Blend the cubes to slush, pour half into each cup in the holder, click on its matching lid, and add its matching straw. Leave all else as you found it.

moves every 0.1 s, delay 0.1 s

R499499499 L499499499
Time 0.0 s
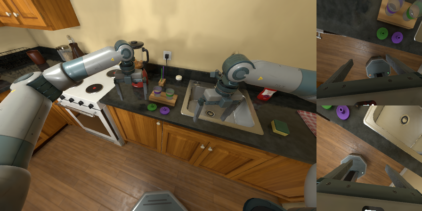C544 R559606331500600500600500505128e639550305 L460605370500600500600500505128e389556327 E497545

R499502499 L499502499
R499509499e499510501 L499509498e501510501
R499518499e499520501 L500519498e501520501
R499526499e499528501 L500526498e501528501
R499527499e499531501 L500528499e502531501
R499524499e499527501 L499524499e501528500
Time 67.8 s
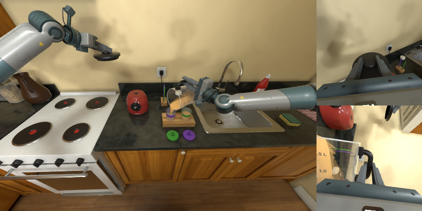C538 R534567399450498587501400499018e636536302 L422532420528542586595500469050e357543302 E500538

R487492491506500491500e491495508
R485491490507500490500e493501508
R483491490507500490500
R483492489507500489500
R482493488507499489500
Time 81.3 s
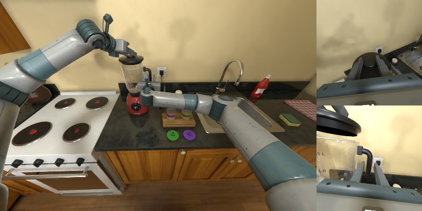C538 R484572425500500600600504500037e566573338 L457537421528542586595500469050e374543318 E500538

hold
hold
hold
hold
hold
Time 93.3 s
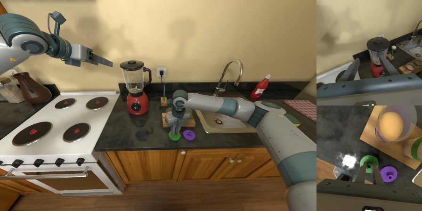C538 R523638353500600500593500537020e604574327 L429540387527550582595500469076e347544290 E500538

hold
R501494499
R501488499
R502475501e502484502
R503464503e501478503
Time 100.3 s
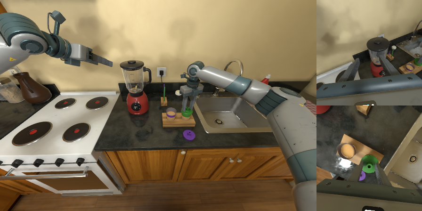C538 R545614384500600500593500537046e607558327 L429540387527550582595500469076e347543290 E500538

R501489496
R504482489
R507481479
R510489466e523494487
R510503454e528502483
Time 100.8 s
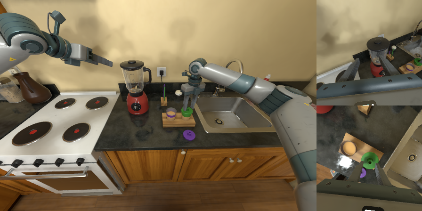C538 R546609381500600500593500537046e609556326 L429540387527550582595500469076e347543290 E500538

R506520447
R501534444
R497541448
R495540454
R495531466
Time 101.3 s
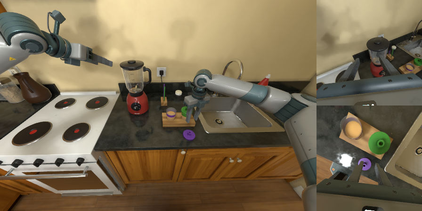C538 R547619361501600501593499537046e620560320 L429540387527550582595500469076e347543290 E500538

R496521477
R498512487
R499506492
hold
R500501497
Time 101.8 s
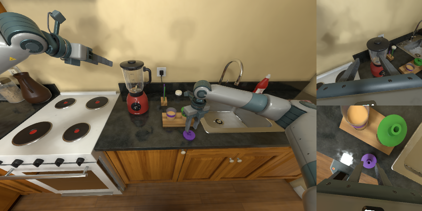C538 R546626354500600500593500537046e622565317 L429540387527550582595500469076e347543290 E500538

R500500498
hold
hold
R500502499
R500506499
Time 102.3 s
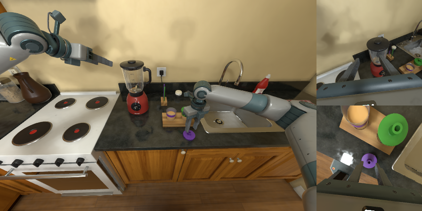C538 R545627353500600500593500537046e622566317 L429540387527550582595500469076e347543290 E500538

R500514498
R500520498
R500524498
R500524498
R500519499
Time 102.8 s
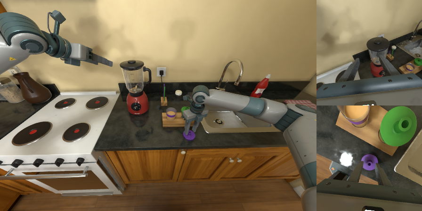C538 R545633353500600500593500537046e622569317 L429540387527550582595500469076e347543290 E500538

R500513498
R501507499
hold
hold
R501500499500500500460
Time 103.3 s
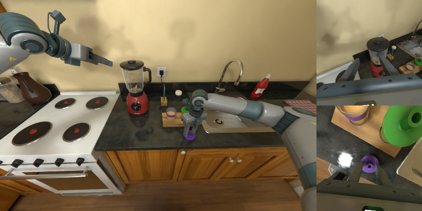C538 R545638353500600500593500537046e622572316 L429540387527550582595500469076e347543290 E500538

R500499499500500500460
R500499499500500500466
hold
hold
hold
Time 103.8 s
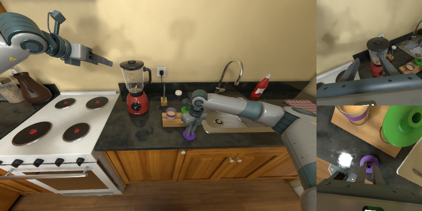C538 R545638353500600500593500537020e622572316 L429540387527550582595500469076e347543290 E500538

R500495499
R499489499
R495478500
R491467501
R484456504e486474514
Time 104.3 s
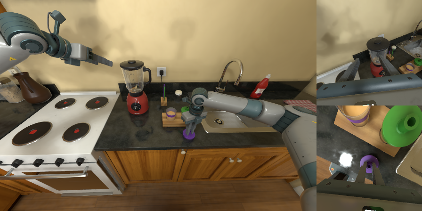C538 R544634353500600500593500537020e621571317 L429540387527550582595500469076e347543290 E500538

R479449507e481472517
R474446513e473471521
R470449519e467472523
R467455528
R467462536
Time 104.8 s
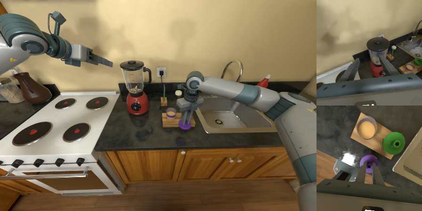C538 R535615358500600500593500537020e614561324 L429540387527550582595500469076e347544290 E500538

R467471544
R469479549
R472487548
R477492543
R484497533
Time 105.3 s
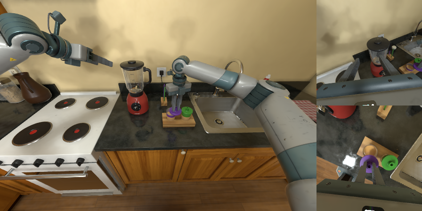C538 R522605376500600498593500537020e596553333 L429540387527550582595500469076e347543290 E500538

R490499523
hold
R499499505
hold
R501499500
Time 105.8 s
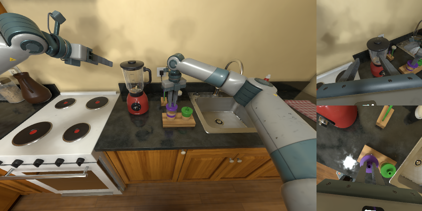C538 R519605383500600500593500537020e587552335 L429540387527550582595500469076e347543290 E500538

hold
hold
hold
hold
hold
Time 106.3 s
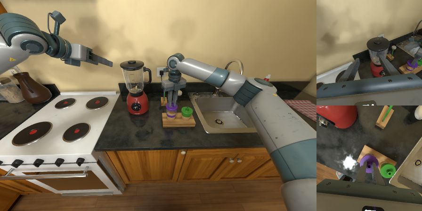C538 R519605384500600500593500537020e587552335 L429540387527550582595500469076e347543290 E500538

hold
hold
R501501498
R502503498
R502507498
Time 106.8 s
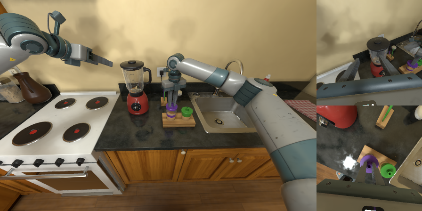C538 R518605384500600500593500537020e587552335 L429540387527550582595500469076e347543290 E500538

R502511498
R502515498
R502517498
R502517498
R501515499
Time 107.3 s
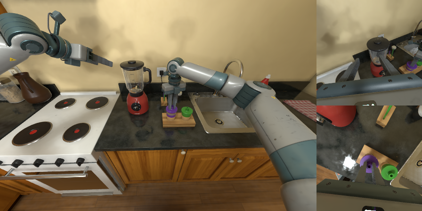C538 R519610383501600500593500537020e588555335 L429540387527550582595500469076e347543290 E500538

R501514499
R501513499e499506500
R501511498e498504501
R501512498
R501514499
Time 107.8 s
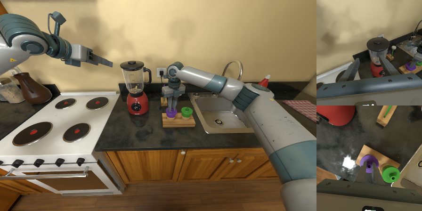C538 R519614384500600500593500536020e588558336 L429540387527550582595500469076e347543290 E500538

R501514499
R501513499
R501511499
R501507499
R501503499
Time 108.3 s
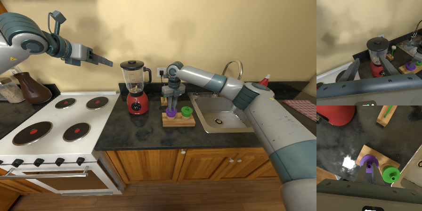C538 R519614384500600500593500537020e588557336 L429540388527550582595500469076e348543291 E500538

R501499498
R501496498
R501495498
R501494498
hold
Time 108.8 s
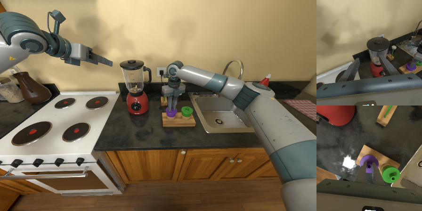C538 R519613383500600500593500537020e588557335 L429540387527550582595500469076e347543290 E500538

R501495498
hold
hold
hold
R501499499
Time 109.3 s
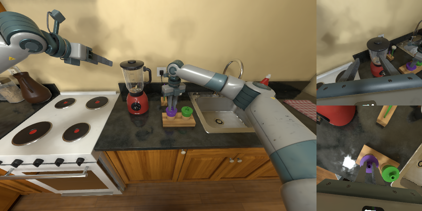C538 R519613383500600500593500537020e588556335 L429540387527550582595500469076e347543290 E500538

hold
R501501499
R501502499
R501502499
R501502499500500500526
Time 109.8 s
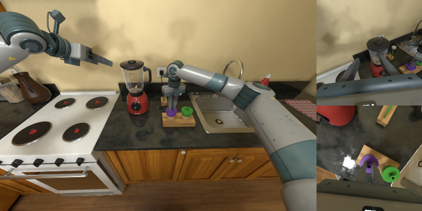C538 R519613383500600500593500537020e588556335 L429540387527550582595500469076e347543290 E500538

hold
hold
hold
R502499498
R501495499
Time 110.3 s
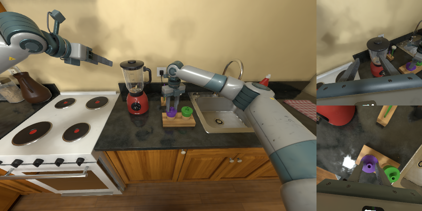C538 R519614383501600500593500537046e588557335 L429540387527550582595500469076e347543290 E500538

R501489500501500500500
R499482506503501501500
R498477513506503501482
R495476525510506502500
R493477535514508503500
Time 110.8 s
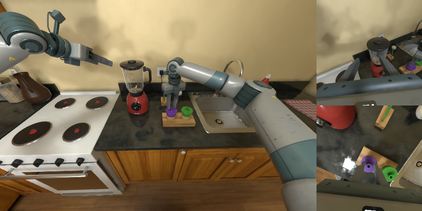C538 R518609386500600503594499535028e588555335 L429540387527550582595500469076e347543290 E500538

R491481544517510504500e490490503
R490485550520510504500e491493502
R490486553521511504500e490495502
R489488554522511505500e488499503
R489487555522511505500
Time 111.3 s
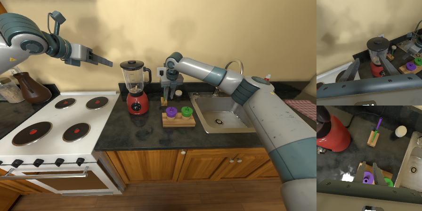C538 R514602404497596527598497521028e585551336 L429540387527550582595500469076e347543290 E500538

R490487554522511505500
R491488549520511504500
R493489543518509504500
R495492531514507503500
R497494520510505502500
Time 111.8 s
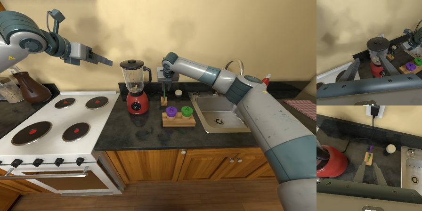C538 R510597425498586552600499506028e579551337 L429539387527550582595500469076e348543290 E500538

R499496510
R500497505
hold
R501499501
R501499500
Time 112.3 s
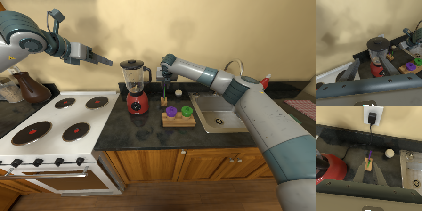C538 R509596429499582557600500503028e577551338 L429539387527550582595500469076e348543290 E500538

hold
hold
hold
hold
hold
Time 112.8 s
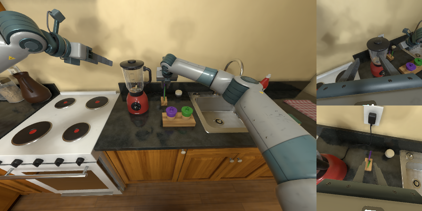C538 R509596429499582557600500503028e577552338 L429539387527550582595500469076e348543290 E500538

hold
R502498498
hold
hold
hold
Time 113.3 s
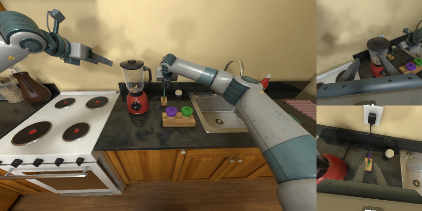C538 R510596429499582557600500503028e577551338 L429539387527550582595500469076e348543290 E500538

hold
R501501500
R501503502
R501508504
R501512507
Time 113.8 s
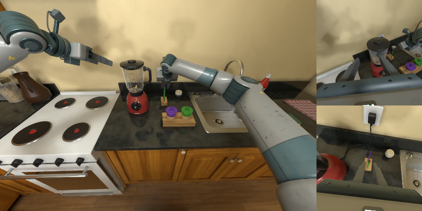C538 R510597430499582557600500503028e577552338 L429539387527550582595500469076e348543290 E500538

R500516510
R500517512
R500516511
R501514509
R501509506
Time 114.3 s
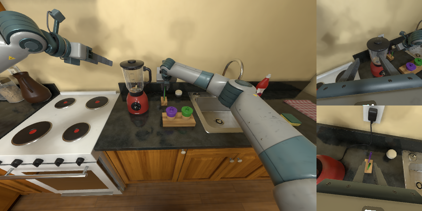C538 R509603434499582557600500503028e574555338 L429539387527550582595500469076e348543290 E500538

hold
hold
R501500499
R501500499501500500480
hold
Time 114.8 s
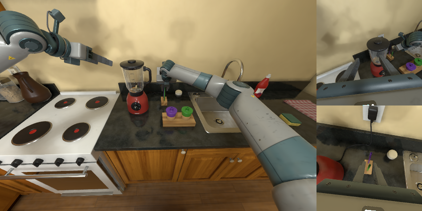C538 R509605435499582557600500503028e573557339 L429539387527550582595500469076e348543290 E500538

hold
hold
hold
hold
R501495499
